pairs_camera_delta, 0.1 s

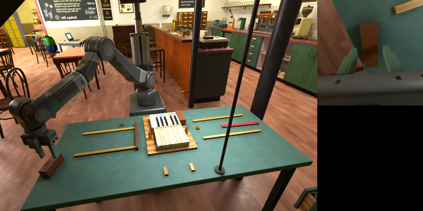R -458 207 685, 3 87 49, 100 1 -8, 48. Base. Camera 1323, -3 -87 -49

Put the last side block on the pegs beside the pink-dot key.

position x=+0 y=+16 z=+2 rotation rx=-0.1 ry=+0.0 rz=+0.0
